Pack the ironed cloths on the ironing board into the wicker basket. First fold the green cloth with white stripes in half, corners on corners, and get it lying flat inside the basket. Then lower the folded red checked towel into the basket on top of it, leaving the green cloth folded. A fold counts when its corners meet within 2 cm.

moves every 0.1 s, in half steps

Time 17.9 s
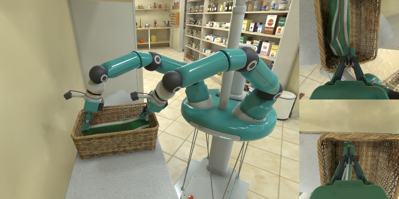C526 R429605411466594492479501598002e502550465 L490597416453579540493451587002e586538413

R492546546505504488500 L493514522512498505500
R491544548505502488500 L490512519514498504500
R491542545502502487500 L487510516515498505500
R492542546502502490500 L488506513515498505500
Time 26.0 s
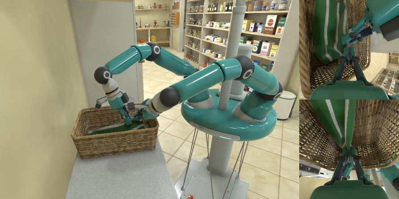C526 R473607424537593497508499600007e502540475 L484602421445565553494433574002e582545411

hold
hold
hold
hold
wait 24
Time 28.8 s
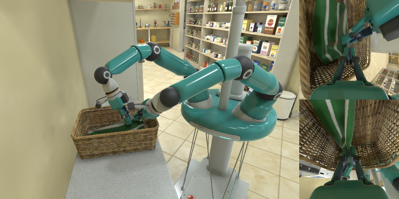C526 R473607424537593497508499600007e502540475 L484602421445565553494433574002e582545411

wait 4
L501496502500500500510
L501496502500500500506
L501498502500500500517
hold
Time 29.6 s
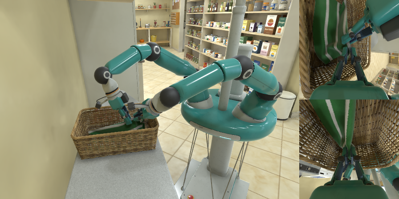C526 R473607424537593497508499600007e502540475 L484602421445565553494433574012e582545411

L502496499
hold
hold
hold
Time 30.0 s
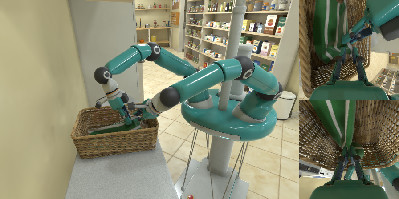C526 R473607424537593497508499600007e502540475 L484601421445565553494433574019e582545411

L501496502500500500509
L509488495
L518478487
R503500503498500501500 L527466476
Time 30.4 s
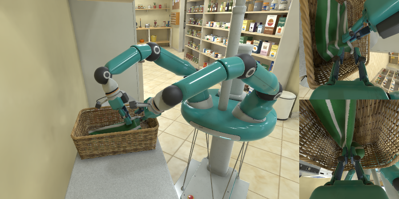C526 R473608424537593497508500600007e502540475 L486598419445565553494433574028e584543410

R505504509497498503500 L536458469
R506514519497492505500 L544450465
R508524528497488508500 L548444467
R509530535496486511500 L555442466497500500500
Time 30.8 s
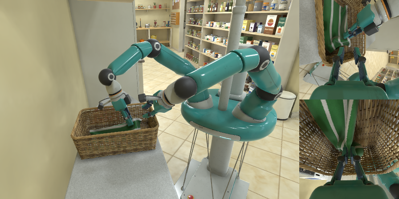C526 R475612428533594497502502600007e503537479 L496588411445565553494434574028e592536407

R510534539496486511500 L561442466492500497500
R510534539494488511500 L568442465483500493500
R507530536494490511500 L576444463478500490500
R506528534495490510500 L578448462474500488500
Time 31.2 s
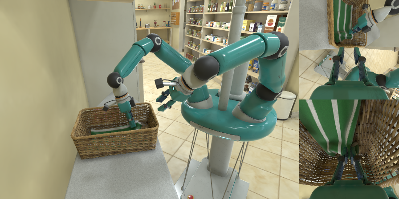C526 R476620437525597496492506599007e505531486 L512575402448574544490444582028e605525407

R503526531494492508500 L573452466472500490500
R503518524495494507500 L556464476479500491500
R503510516498496504500 L535476486486502493500
R501504507 L518490493492502497500
